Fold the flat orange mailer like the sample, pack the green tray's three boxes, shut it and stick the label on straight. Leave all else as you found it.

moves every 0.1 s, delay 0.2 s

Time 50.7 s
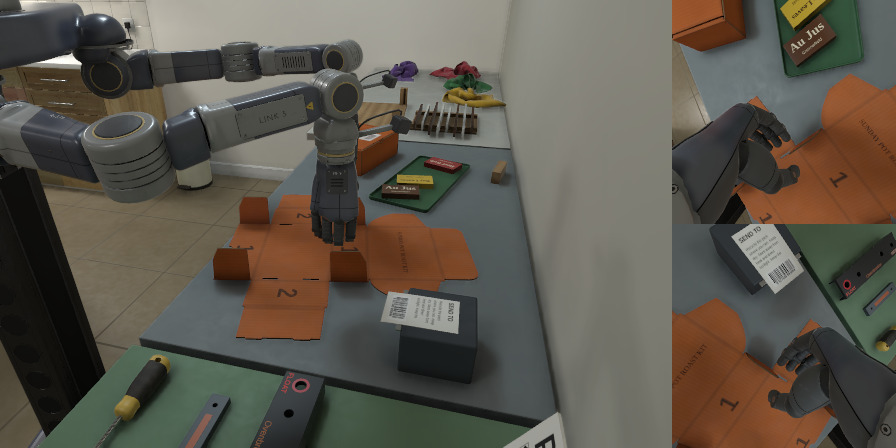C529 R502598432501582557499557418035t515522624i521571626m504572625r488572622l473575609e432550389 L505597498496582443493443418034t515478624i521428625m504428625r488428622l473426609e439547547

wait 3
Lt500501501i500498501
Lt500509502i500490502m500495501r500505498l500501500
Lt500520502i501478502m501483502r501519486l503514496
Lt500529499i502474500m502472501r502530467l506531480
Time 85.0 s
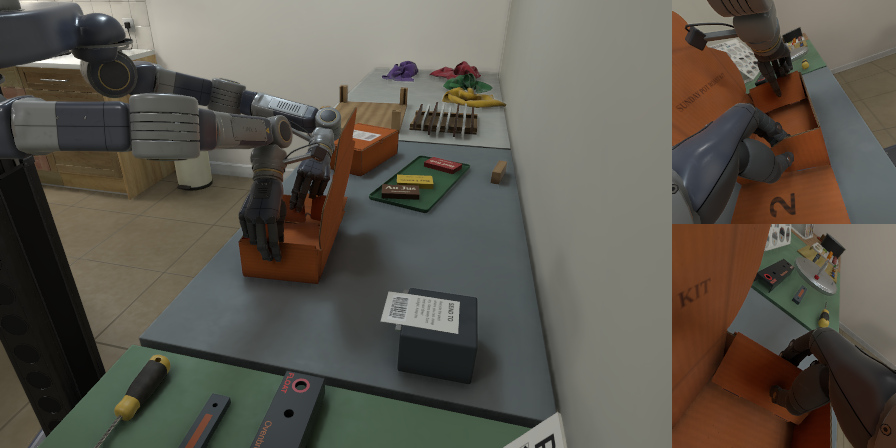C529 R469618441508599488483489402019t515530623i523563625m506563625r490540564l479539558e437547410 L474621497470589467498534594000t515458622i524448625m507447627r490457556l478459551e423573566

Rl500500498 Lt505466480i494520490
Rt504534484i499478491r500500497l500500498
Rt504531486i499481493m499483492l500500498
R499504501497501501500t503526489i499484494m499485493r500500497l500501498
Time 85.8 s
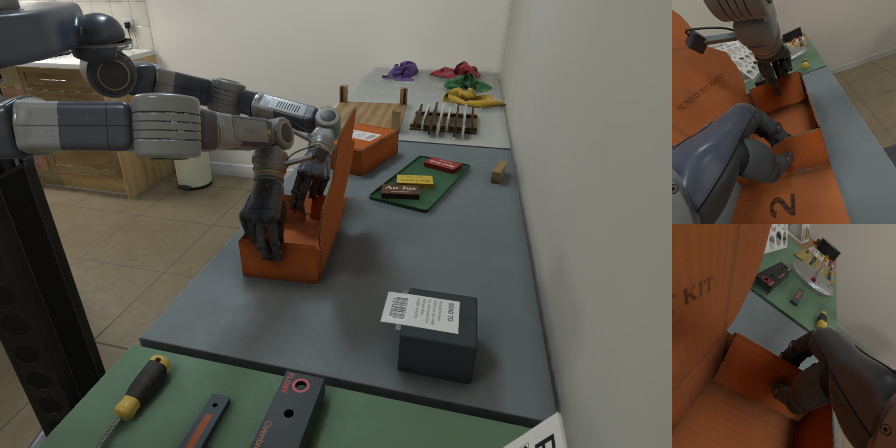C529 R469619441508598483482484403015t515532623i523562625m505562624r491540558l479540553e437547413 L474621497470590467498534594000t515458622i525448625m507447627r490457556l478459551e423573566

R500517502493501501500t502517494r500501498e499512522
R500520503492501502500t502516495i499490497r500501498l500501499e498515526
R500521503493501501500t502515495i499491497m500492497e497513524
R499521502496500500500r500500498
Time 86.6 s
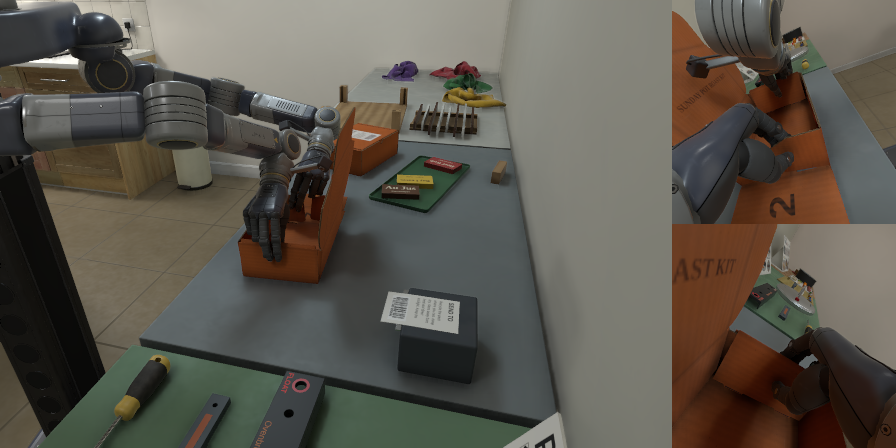C529 R468619441503593464482465408013t516534622i524562625m507562625r489545559l478542551e437548427 L474621497470590467498534594000t515458622i525448625m507447627r490457556l478459551e423573566

R499523501497501499500r501499499e497510516
R499524502494501499500e495512524
R499524502e496512517
Rt502511497r500499499
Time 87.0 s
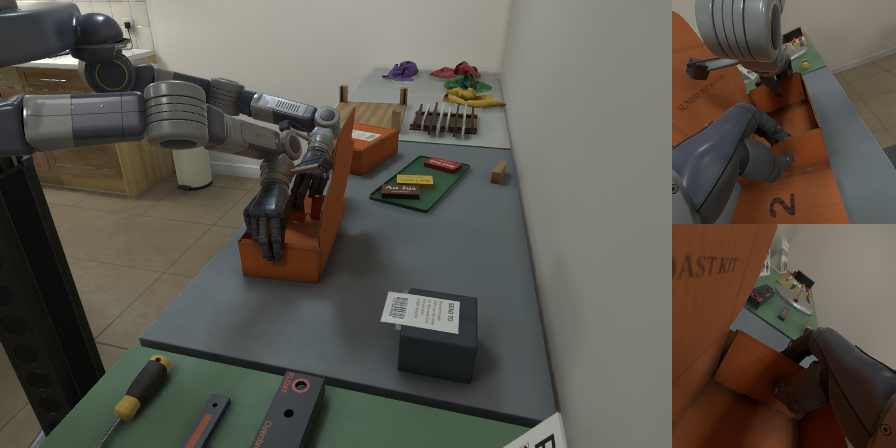C529 R469619441502592461482462409013t516534622i524562625m506562625r489546559l478542551e436548430 L474621497470590467498534594000t515458622i525448625m507447627r490457556l478459551e423573566

hold
hold
R498518499505499497500t501507498i499492498m500493497r500499499 L499504499
R498513498510499496500t500502499i500497499m500497499r500499500 L499506499
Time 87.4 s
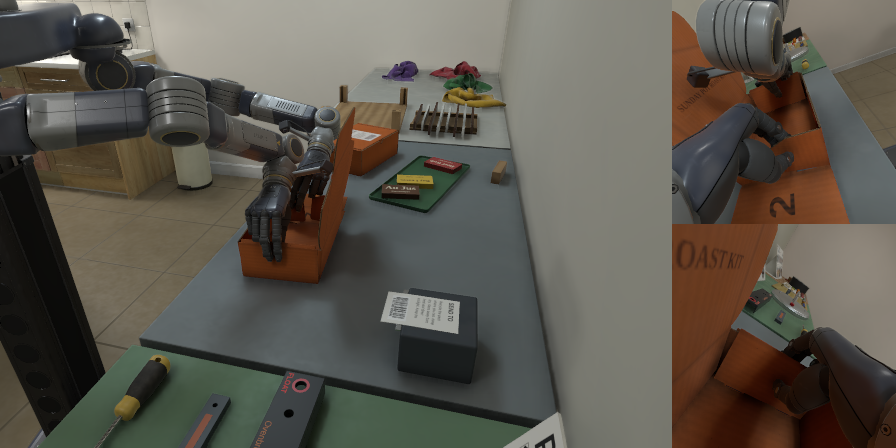C529 R469620442501590457482458411013t515536621i524564625m506564625r489547561l478542551e435548434 L474621497470590467498534594000t515458622i525448625m507447627r490457556l478459551e423573566

R498509497513498495500t500499500i500501500m500501500r501500500 L499508499
R498505497513498495500t500498500r500500501 L498509499
R498501496512499496500 L498511499
R499498496511499496500 L498513499
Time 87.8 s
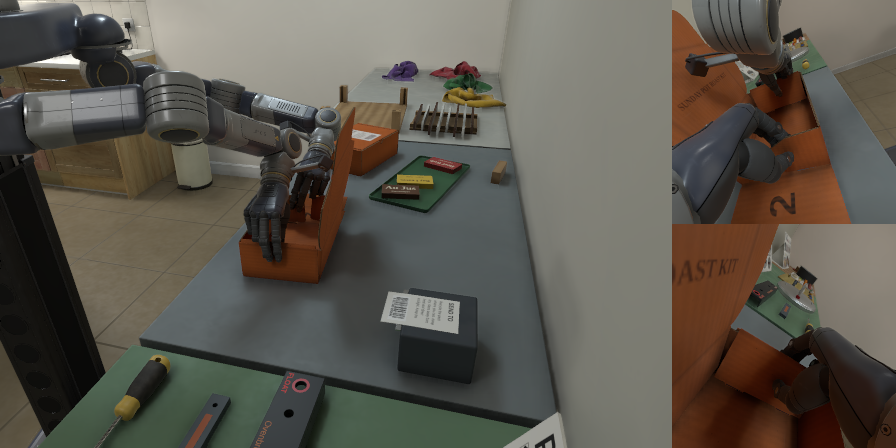C529 R469619442503595468482469407016t515535621i525566626m506566626r489547560l478542551e437544427 L474621497470589466498535594000t515458622i525448626m507447627r490457556l478459551e423574566

R499498497507499497500
Rt499502500
hold
hold
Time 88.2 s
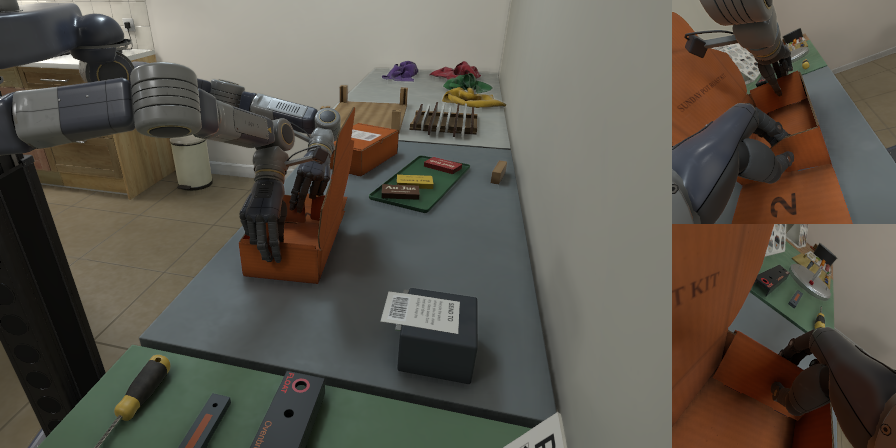C529 R468619441507598482483484403019t516532622i524566626m506566626r489547561l478542551e437540418 L475621497471590466499535594000t515458622i525448626m507446627r490457555l478459550e423574566

R501500499t498503499 Lt504471485i494518492m498520488l500499500
Rt498504499 Lt503478490i495514494m498516491
R500500499t499504498 L496513500t502482493i496512495m499514492
L494514500t502485495i497511496m499513493
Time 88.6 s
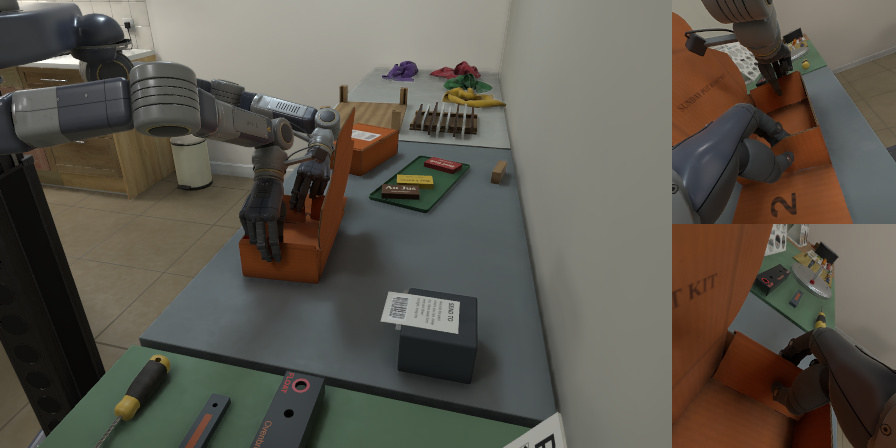C529 R468618441508598482483484403019t515532622i524566626m506566626r489547561l478542551e437540417 L475621497472590466499535594000t515458622i525448626m506446627r490457555l478458550e423574566

Rt499505498 L493515500t502487496i498510496m496511494
L491516501t502489496i498509496m496510494
Rt500505499i499499499m500499499 Lt502490497i497509497m497510495
Lt504491497i498508497
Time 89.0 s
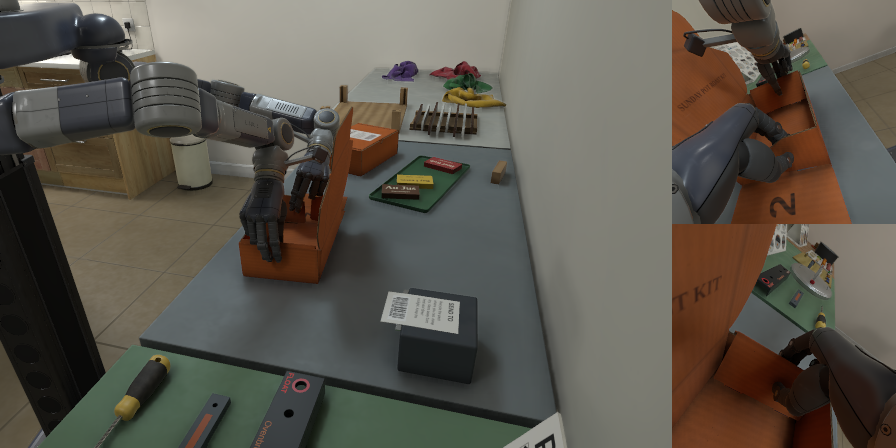C529 R469618441508598482483484403018t514532622i524566626m506566626r489547561l478542551e437539417 L474622497472590466499535594000t513459623i524447626m507446627r490457555l478458550e422575567

Lm499510495
Lt504492498
Rt501499501i500498499m500497499r501493504l501497508 Lt504493498i498508497
R499500498501501500500t502512497i499491498m500491497r501494503l501498507e500498500
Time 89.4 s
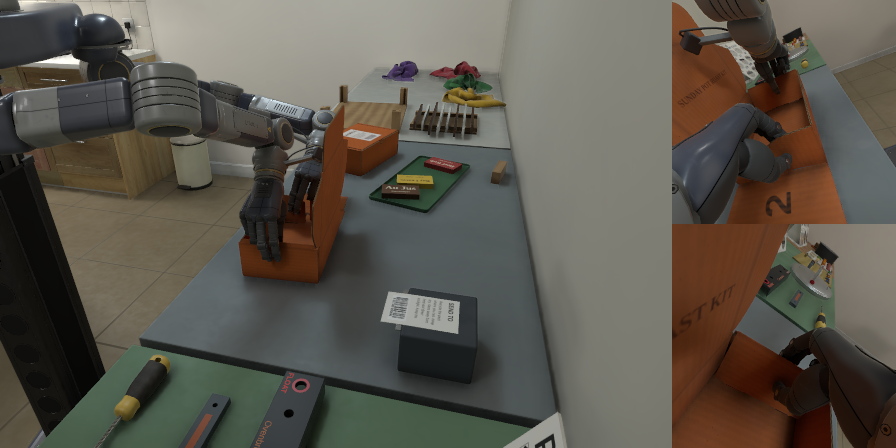C529 R468618441508598482483484403017t514533622i523566625m506566625r489547561l478542551e437539417 L473623497472590466499535594000t512459622i524447626m507446627r490457556l478458550e421575567

R499501497t504526490i498484495m499484493r501496501l500499504e500498499 Lm499509496
R499501497t505534483i498482493m499482491r500500497l500501498e500500498
R498501497501501500500t504531484i498485494m499485492e500500497
R498500497t504532483i498484494m499484493r500500497l501501498
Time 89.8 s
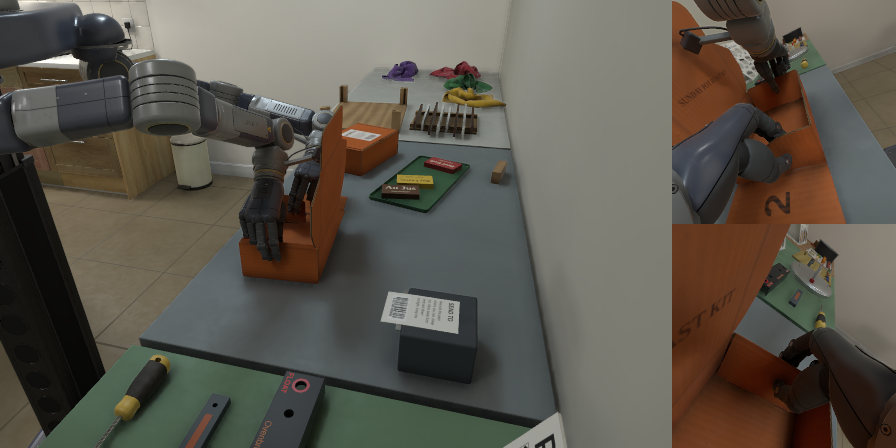C529 R468619441507598483482485403009t515537622i523561624m506561624r490541564l478540557e437539417 L473623497472590466499535594000t511459623i524447626m507446626r490457556l478458550e421575567

R498500496501501500500t504532483r500500497l501501498
Rl500501498
Rt505533482r500501497l500501498
hold
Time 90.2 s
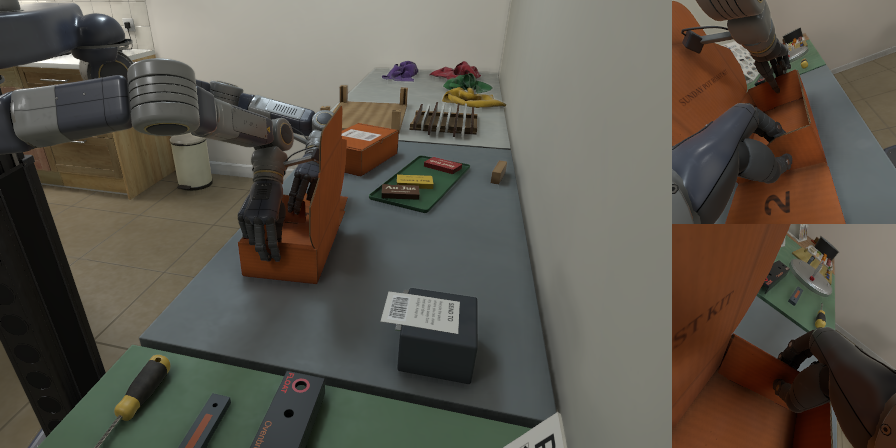C529 R468619440507599485481486403007t515537622i524559624m505559623r490542560l479541553e437538415 L473623497472590466499535594000t511459623i524447626m507446627r490457556l478458550e421575567

hold
R499503498497501500500t503528486i498489496m501489495r500501498l500500499 L497509499t505487495i498509496m498511494l500500501
R499506499494501501500t502524489i498491497m501491496r500501498 L498507499t506485494i497511496m498512494
R499508500493501501500t502521491i498493498m500492497 L498505499t506484494
R499511500494501502500t501518492i499493498m499493497 L499504499
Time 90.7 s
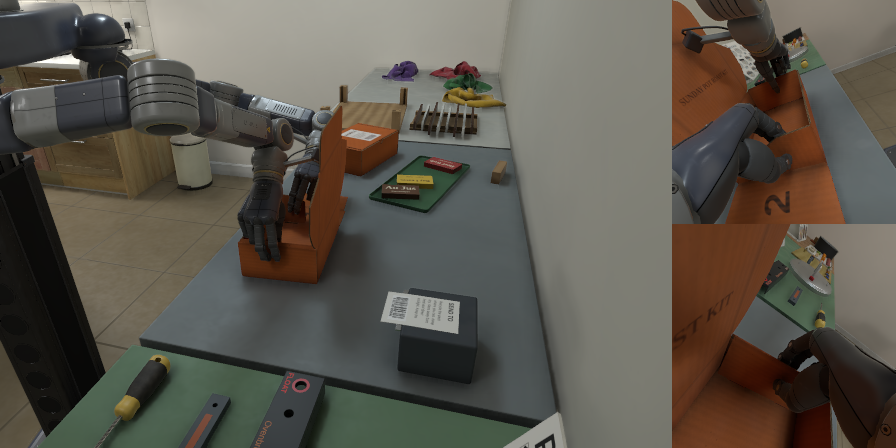C529 R468619440508598483480485403007t515537622i524559624m505559624r490543558l478542552e437539416 L473623497472590466499535594000t511459623i524448625m507446627r490457556l478458550e421575567

R499513499494501502500t501516494i499493498
R499515499494501502500t502514496 L499503498
R499517500493501501500t502512496
R499519501493501501500t502513496i499492498m500491497
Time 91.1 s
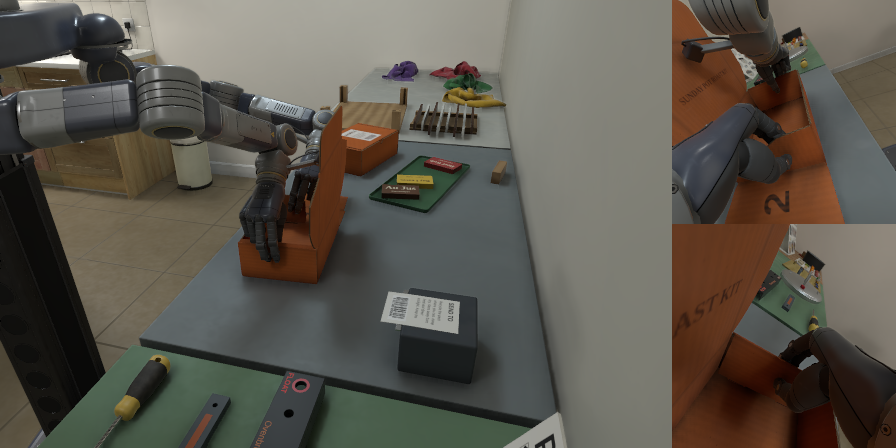C529 R468619440505596473479474406006t515538621i523559624m506559624r490544556l478541551e437542422 L473623497471590467499535594000t511460623i523448626m505447626r490457556l478458551e422575567

hold
hold
hold
Rt501512496m499492497
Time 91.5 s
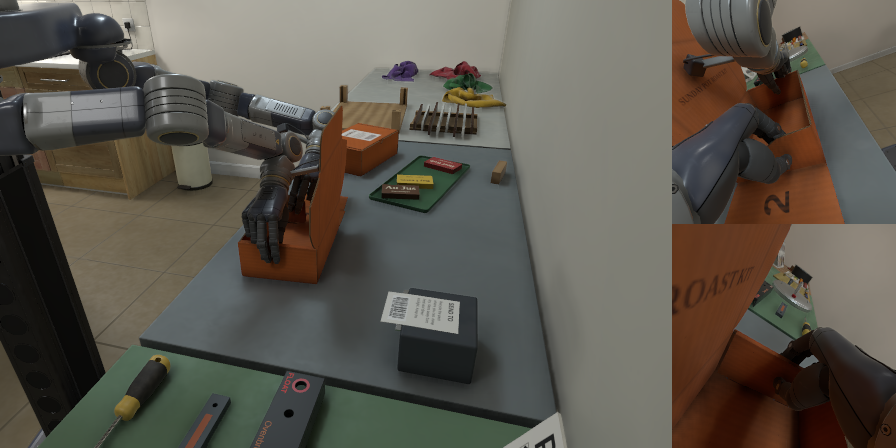C529 R468620440501593464479465409005t516539622i524559625m506559624r490544556l478541551e436546428 L473622497471590467498534594000t511460623i523448626m505447626r490457556l478458551e422575566

L501500499500500500500
hold
hold
Lt505484494
L500500499500500500500
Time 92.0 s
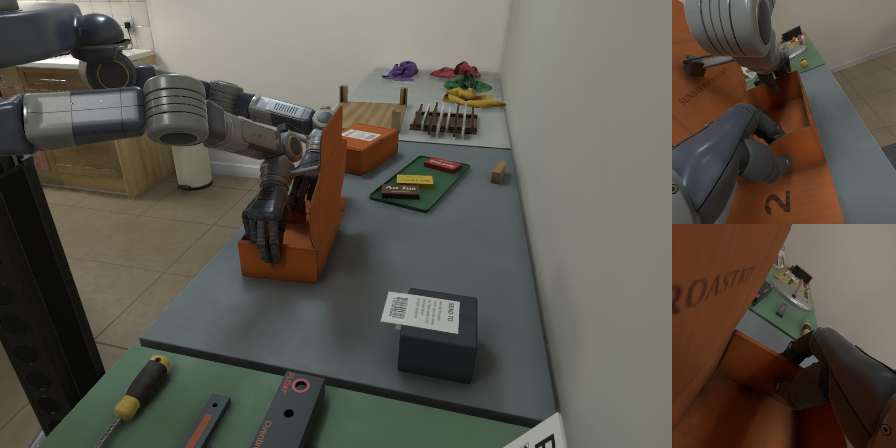C529 R468620440501593464479465409005t516539622i524559625m506559624r490544556l478541551e436546428 L473622497471590467499534594000t511460623i523448626m505447626r490457556l478458551e422575567

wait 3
Lt504485494
R499515499 Lt502493497i499505498m500505497
R499513499 Lt500501500i500499500m500499500
L501500499499501502500t500501500i500498500m500498500e500509494
Lt500502500i500497500m500497500e498517491
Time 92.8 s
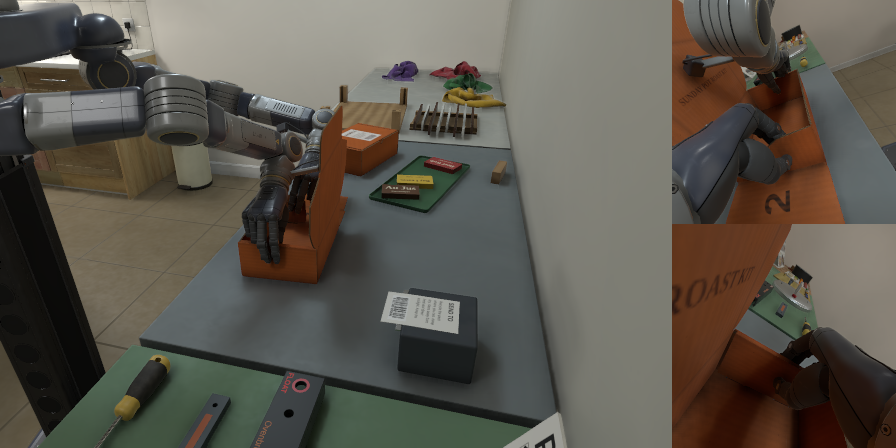C529 R468620440501593464479465409005t516539622i524559625m506559624r490544556l478541551e436546428 L473622497472590467499534594000t511461623i523448626m505447626r490457556l478458551e422575567

Lt500503500i500496500m500496500e496519491
Lt502510501i500489500m500489499r500502502l501501502e496518490
Lt503517501i500483500m500484499r500501503l500501503e496517490
Lt503513501r500502507l501503507e497516489
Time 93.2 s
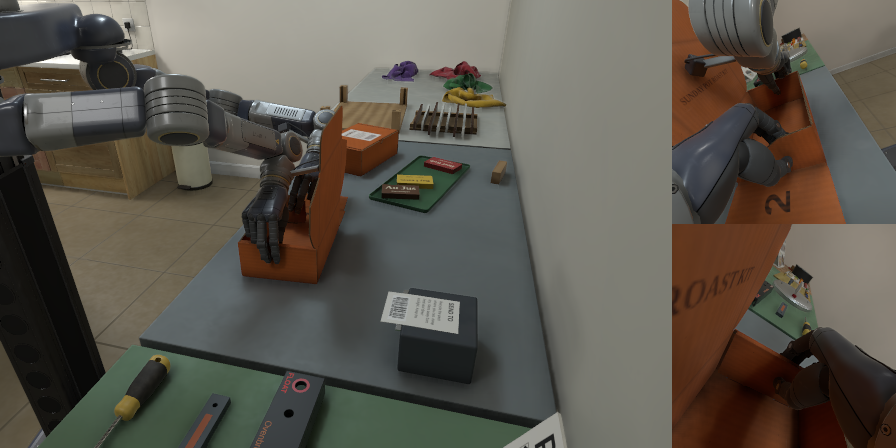C529 R468620440502593464479465409005t515539622i524559625m506559624r490544556l478541551e436546428 L473622497470589467499535594005t511463623i523444626m505443626r490457556l478458551e421581564

R499512500 L499500498t502507501m501492500l501502505
L499499498m501498500r500501505l501502504
L499494499i501500500r500500503l501500502
R499511499501499498500 L499487499t501500500
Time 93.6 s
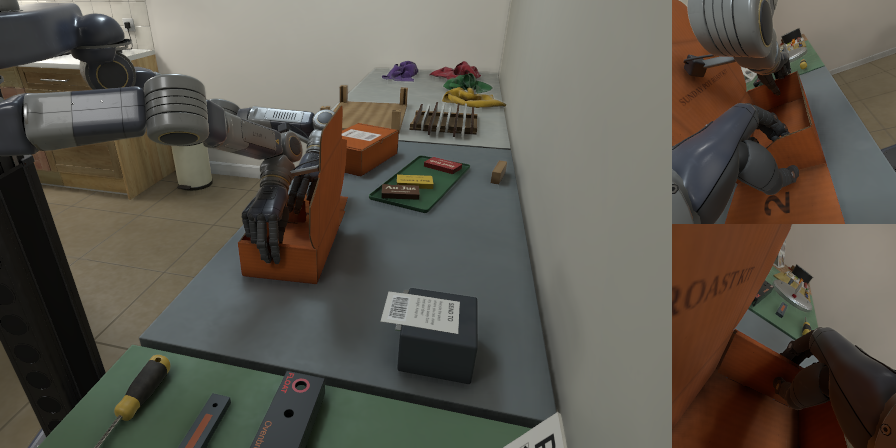C529 R468620440502593464479465409005t515539622i524559625m506559625r490544557l478541551e436546428 L473622497470589467499535594035t514478624i523428626m506428626r490459563l479461557e419587561

R498511498509499497500 L500475500r500500502l500500501
R498511496518499495500 L500464501501499500500l500500501
R498511495520498495500 L500463504503495500500r500501501
R498512496518498495500 L501469508505489501500
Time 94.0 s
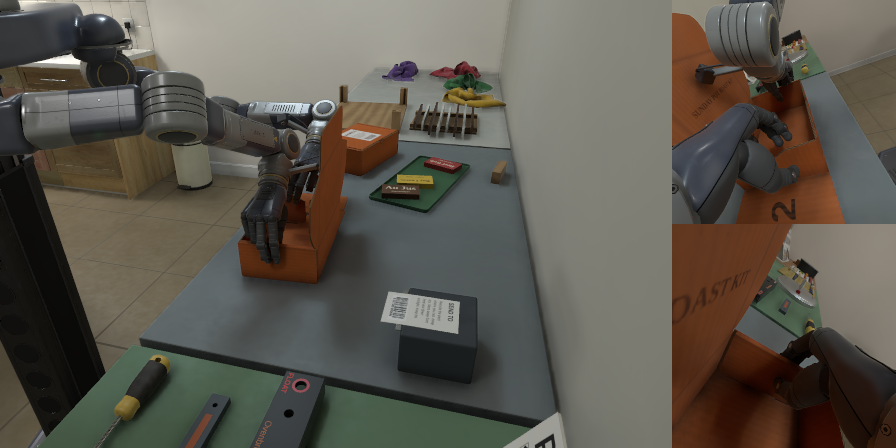C529 R468620440504596472479473406005t516540622i524559625m506559625r490544556l478541551e437544425 L473614498470589467499534594034t515478624i524429626m506428626r490459565l479461559e419585562

R498511498511499497500 L503479514509480502500e486490523
L504487517513472502500e480490527
L505491519515469502500e479489526
L505492520515468502500e482485523
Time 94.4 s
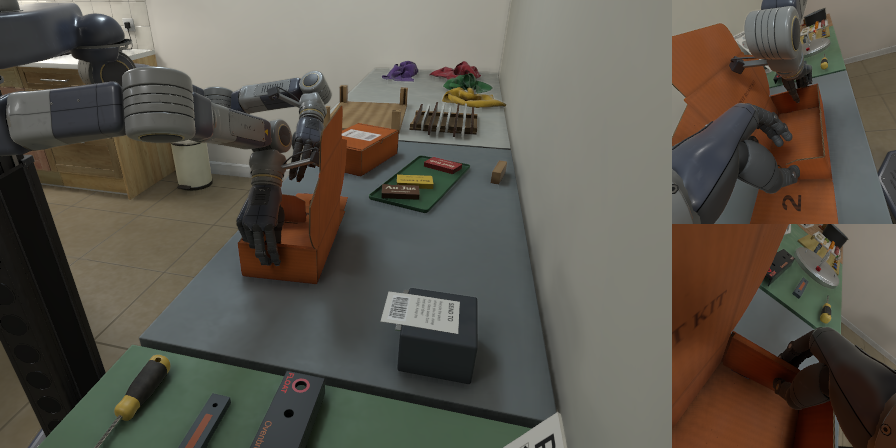C529 R468620440508599492480494402004t515539622i524558624m506558624r490544555l478541551e437540410 L474602503476593471476523594034t515478624i524429626m506428626r490460566l479461559e416581569

R499510500501500499500 L505492519515468503500
L506492518515468503500
L507493518516468502500
L506495518516468502500e501471509
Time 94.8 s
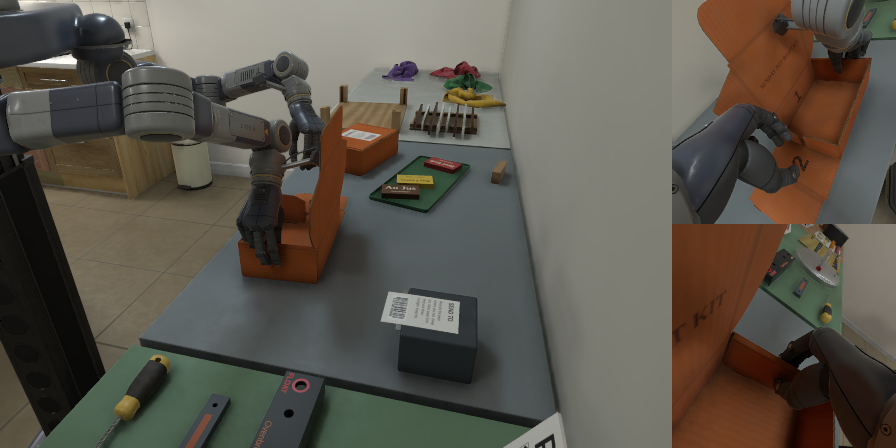C529 R468620440509599492480494402004t515539622i524558624m506558624r490544555l478541551e437540410 L477599512483597483433501575034t515478624i524429626m506428626r490460566l479461559e408574579

L506498516515467503500e507469504
L506500514514467503500e512470499
L506504512508467506500
L505508512500467508500
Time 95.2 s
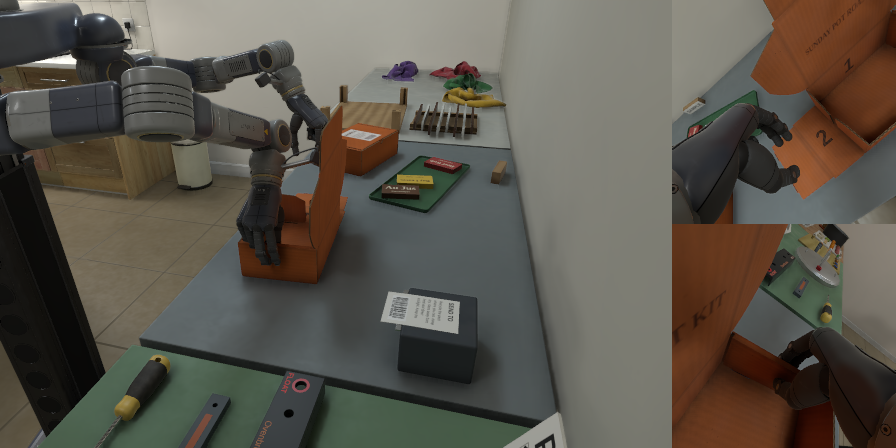C529 R468621440509599492480494402004t515539622i524558624m506558624r490544555l478541551e437540410 L479597521484599499407485532034t515478624i524429626m506428626r490460566l479461559e408562583

L505512511496466509500
L504515509494466510500e507504494
L504517508494466510500e507504494
L504519509494466510500
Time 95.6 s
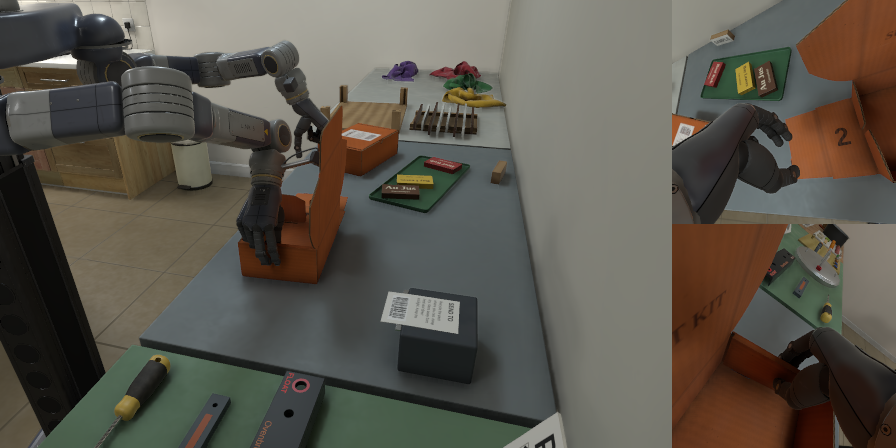C529 R468621440509599492480494402004t515539622i524558624m506558624r490544555l478541551e437540410 L481601526475596488405473483034t515478624i524429626m506428626r490460566l479461559e412558581

L505520509494466510500
L505520510494466509500
L504520510494467509500e503506496
L504520511494467509500e502503497
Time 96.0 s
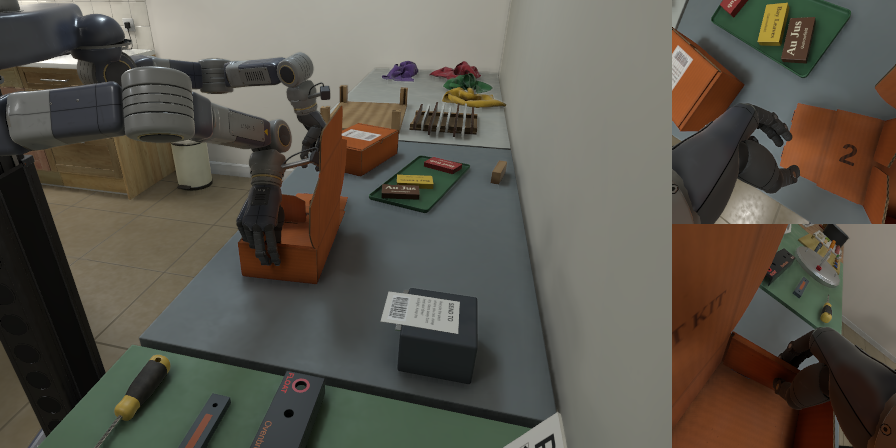C529 R468621440508599492480494402004t515539622i524558624m506558624r490544555l478541551e437540410 L483609530473589464431456443034t515478624i524429626m506428626r490460566l479461559e415562579

L504517512495470508500e502507496
L503516510495474507500e502509496
L502512506496481505500
L502507504498488504500
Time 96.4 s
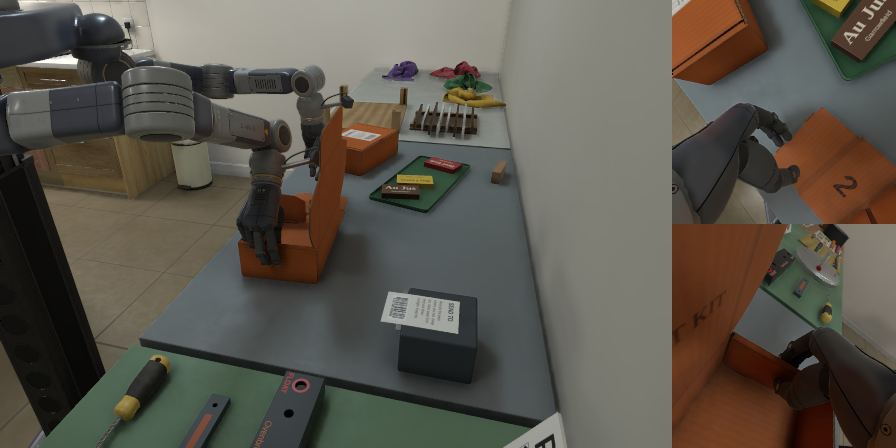C529 R468621440509599492480494402004t515539622i524558624m506558624r490544555l478541551e437539410 L485618534484582445470443423034t515478624i524429626m506428626r490460566l479461559e415565577

hold
L500501499500499500500
hold
hold
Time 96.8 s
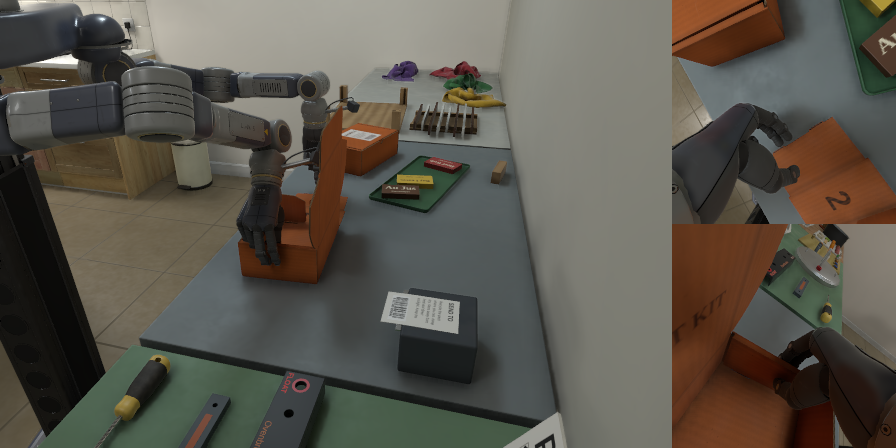C529 R468621440508599492480494402004t515539622i524558624m506558624r490544555l478541551e437540410 L486620536489580441485440422034t515478624i524429626m506428626r490460566l479461559e416567576

L501507499
L503515499
L502516499500501500500
L501512499
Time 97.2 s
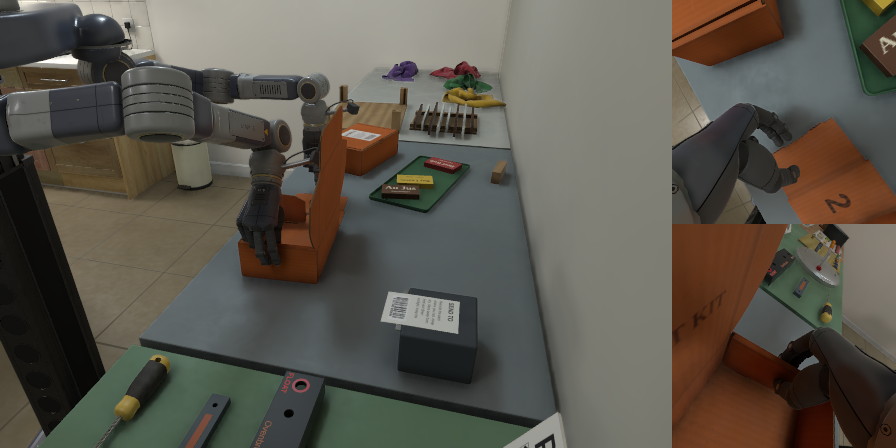C529 R468621440509599492480494402004t515539622i524558624m506558624r490544555l478541551e437540410 L486623536489580441485440422034t515478624i524429626m506428626r490460566l479461559e415568576

L499506497
L499501495
L498500492m500499500
L498500491
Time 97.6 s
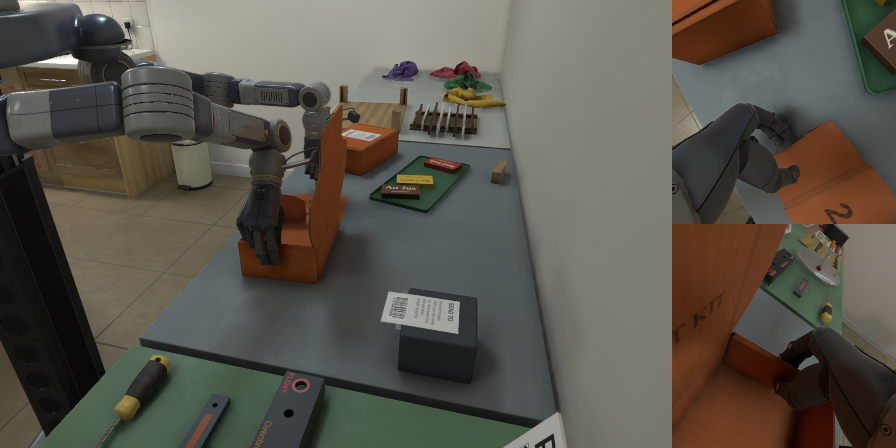C529 R468621440509599492480494402004t515539622i524558624m506558624r490544555l478541551e437540410 L487627536489580441484440422034t515478624i524429626m506429625r490460566l479461559e416571575

L498500491
L498500491499500501500m500499500
L499499494492500502500e499501500
L500498497484500503500m500502500
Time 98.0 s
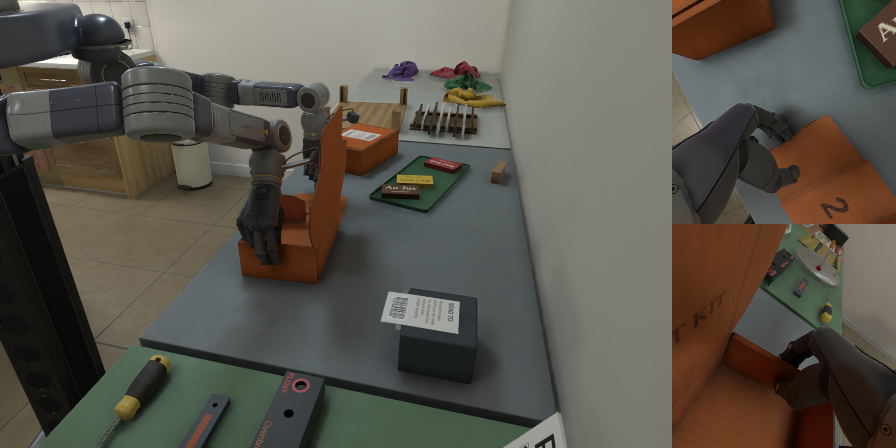C529 R468621440509599492480494402004t515539622i524558624m506558624r490544555l478541551e437540410 L486626533489580441484440421035t515478624i524428626m506426625r490460566l479461559e416571574

L500497499481500504500m500504500
L500496499480501504500i499502499m500505500
L499495498480501504500i499503499m500506499
L499494496482501504500m500507499
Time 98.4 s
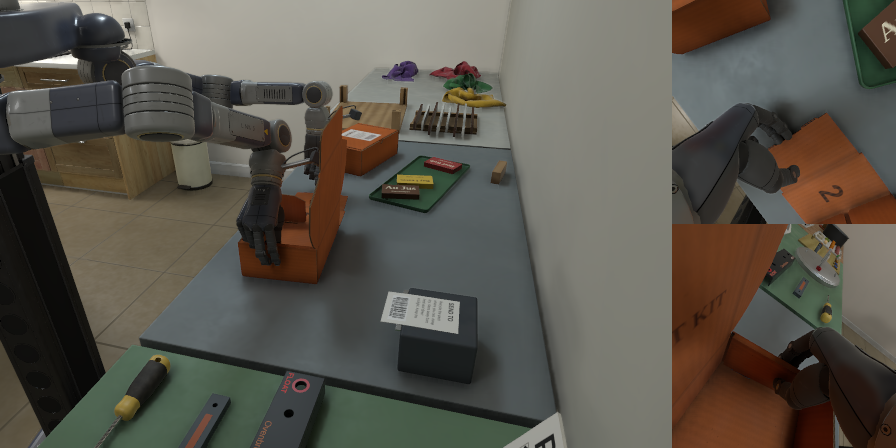C529 R468621440508599492480494402004t515539622i524558625m506558624r490544555l478541551e437539410 L486624534486566426488425435037t515477624i524427626m507424626r490460566l479461559e414573575

L499495494488501502500m500509499
Li501500500m499509499
Li500499500m499508500
Lm499508500
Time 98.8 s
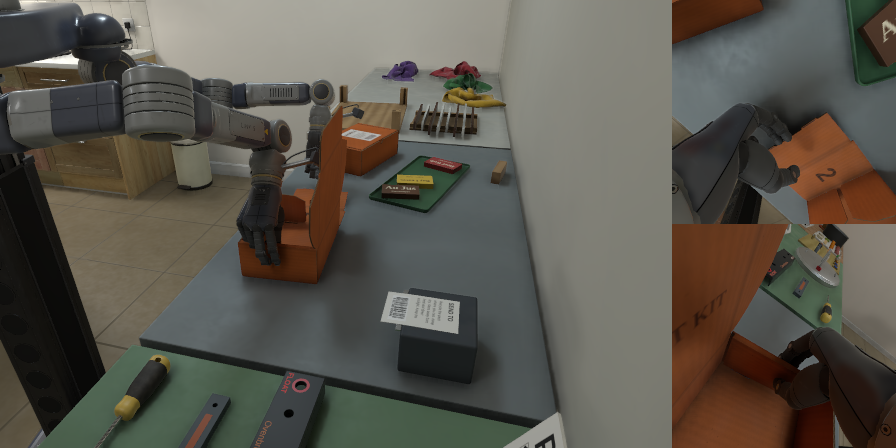C529 R468621440508599492480494402004t515539622i524558625m506558624r490544555l478541551e437539410 L487622535483550415490413451035t515478624i523430625m507426625r490460566l479461559e414575574

L499499491497500501500i500497501
L498495491494500501500
L498491489492500502500
L497488488494500502500m500500502
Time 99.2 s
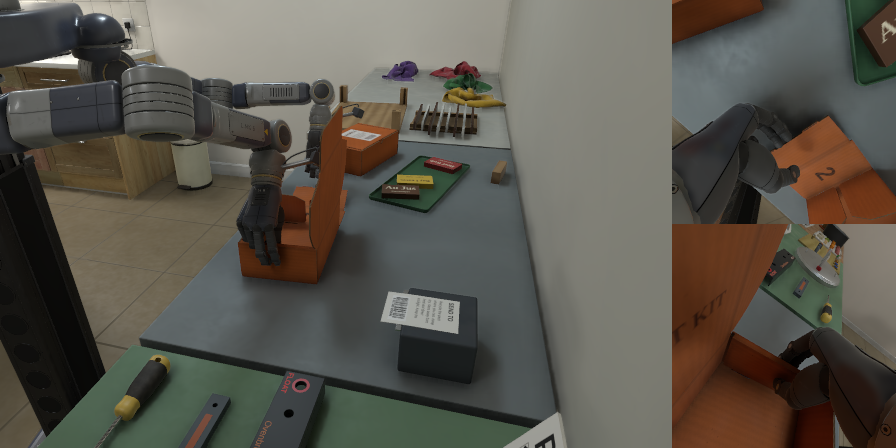C529 R468621440508599492480494402004t515539622i524558624m506558624r490544555l478541551e437539410 L487621535483548414491413452032t515478624i523428625m506432624r490460566l479461559e414575574

L497487486i500501500m500497503
L496486484m500494504e501496502
L496486483m501492504
L496487481m501490504
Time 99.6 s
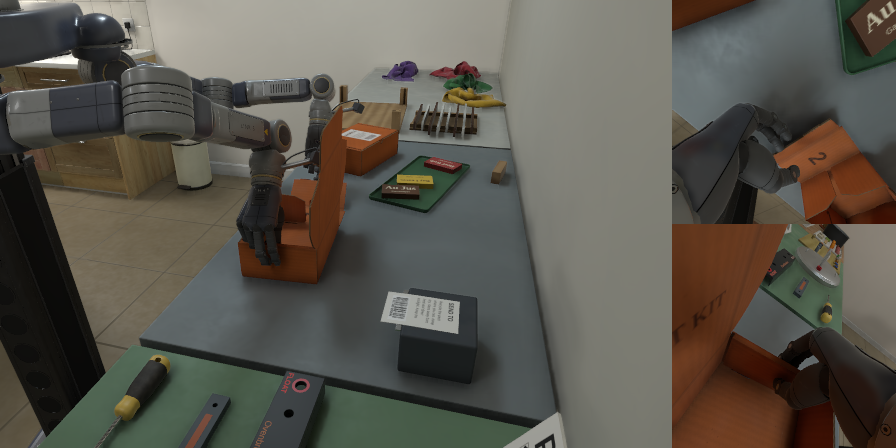C529 R468621440509599492480494402004t515539622i524558624m506558624r490544555l478541551e437539410 L486616532483543411492410458030t515478624i523428626m506437623r490460566l479461559e414575574

L496489479m501489504
L495492477500501500500m500488504
L495494476502500499500m500487503
L495495474505500499500m500486503
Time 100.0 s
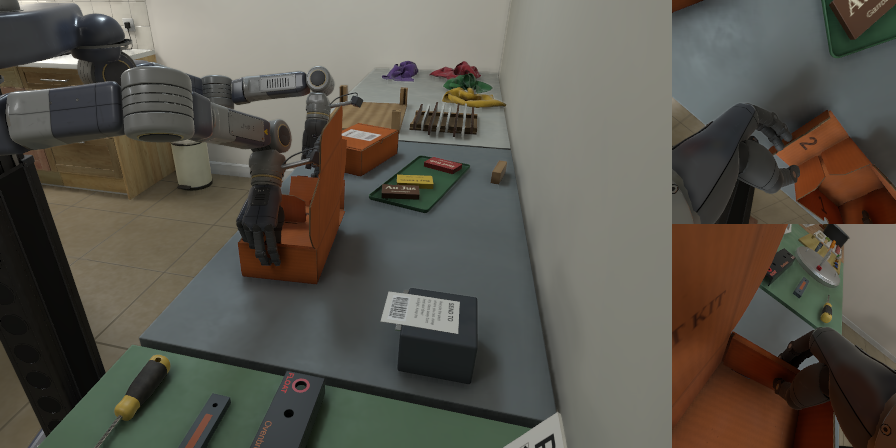C529 R468621440509599492480494402004t515539622i524558624m506558624r490544555l478541551e437540410 L485610525483543411492410458031t515478624i523429626m506435624r490460566l479461559e415573575

L494497474507500499500m501485503
L494500474509500498500m501486503e507494496
L495503474508500498500m500491502e508494495
L495507476505500499500m500503499
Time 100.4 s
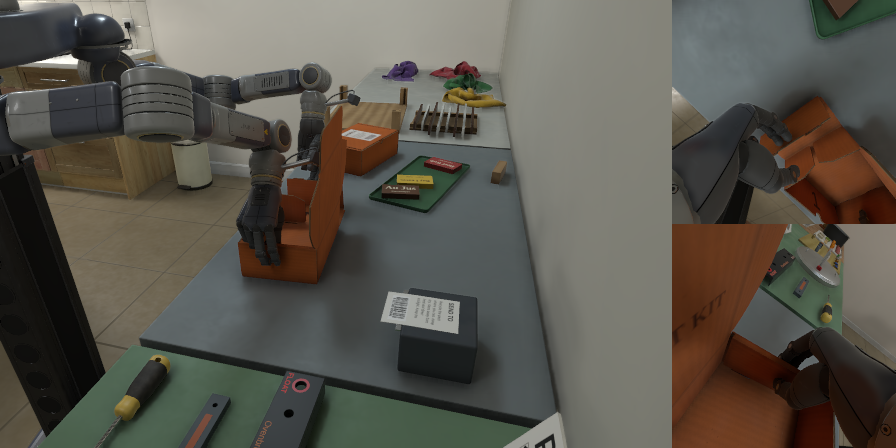C529 R468621440509599492480494402004t515539623i524558624m506558624r490544555l478541551e437540410 L483608515483551416491414450037t515478624i523429626m507423627r490460566l479461559e416573573

L496511480503500499500m500507499
L498514487m500509498
L499516495m500507498
L501517504501500500500m500505499
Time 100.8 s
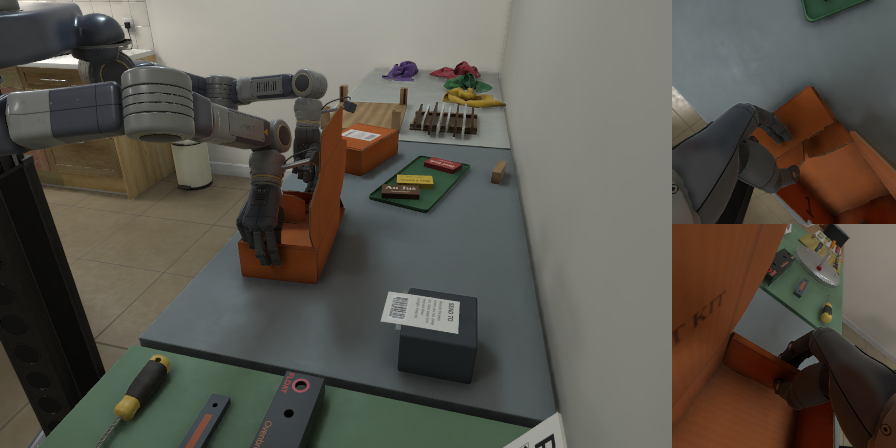C529 R468621440509599492480494402004t515539622i524558624m506558624r490544555l478541551e437539410 L481612506484558420489418443036t515478624i523429626m507424626r490460566l479461559e419572571

L502517510503500500500m500502500
L502514513505500499500m500499500
L503511514507500498500i501497500
L503508512510500498500e503491502
